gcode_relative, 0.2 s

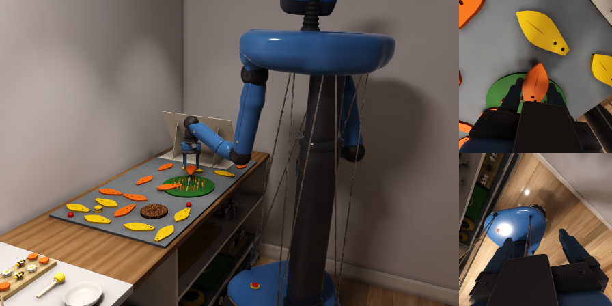R 240 -215 768, 0 0 -100, 0 -100 0, 94. L 404 373 820, 0 0 -100, -37 -93 0, 51. Base. Camera -1365 993 1527, 86 -40 -32, -41 -91 4

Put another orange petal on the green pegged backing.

T2 G91 G1 X-18.3 Y-14.8 Z-6.9 A0.1 B-0.2 C-13.4 S41.0
